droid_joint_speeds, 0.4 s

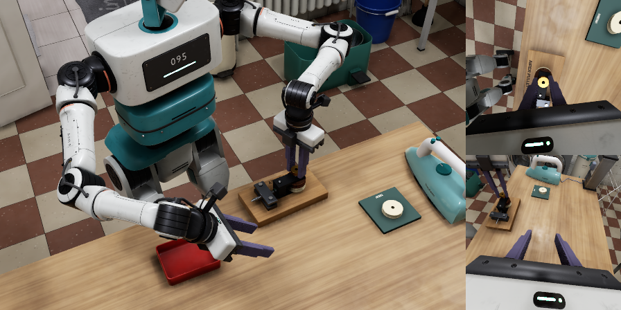R joints 74 30 -47 60 -83 86 -55, 626 -130 1060, 13 69 -71, 98 -18 0, 62. L joints 84 35 -80 102 -94 98 164, 455 141 961, 0 0 -100, 99 14 0, 27. Torso joints 383. Base. Camera 1206 -596 2078, -57 41 -71, 61 79 -4

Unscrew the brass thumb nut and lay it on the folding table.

[-0.24, 0.08, -0.05, 0.66, -0.08, -0.24, 0.44, 0.54, 0.12, 0.16, 0.09, -0.11, 0.11, 0.12, -0.97, 0.99, 0.000, 0.000, 0.000, 0.000]
